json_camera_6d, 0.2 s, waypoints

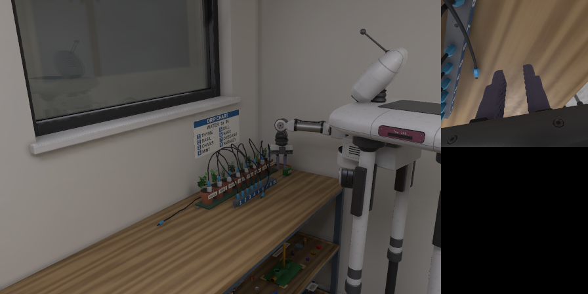R 320 106 1928, 2 99 16, 100 -1 -5, 23. Base. Camera 1660, -3 -96 -28
{"arm": {"position": [0.320, 0.106, 1.928], "rotation": [0.043, -0.158, 0.987, 0.999, -0.010, -0.045], "gripper": 0.023}, "base": [0.000, 0.000, 0.000]}

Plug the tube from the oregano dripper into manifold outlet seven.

{"arm": {"position": [0.286, 0.125, 1.910], "rotation": [0.228, 0.026, 0.973, 0.972, 0.049, -0.229], "gripper": 0.023}, "base": [0.000, 0.000, 0.000]}
